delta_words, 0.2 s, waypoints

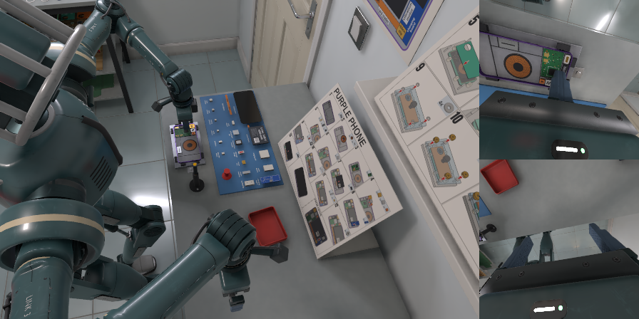R 7 723 217, 0 100 0, 22 0 -98, 110. L -150 977 812, 1 100 1, -20 -1 98, 0. Base. Camera 1004, 3 82 57, 100 -4 0

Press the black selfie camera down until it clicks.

R right 1 up 1 away 1 tipaway 0 L right 3 up 6 away 1 tipaway 0 open 1 B500500500
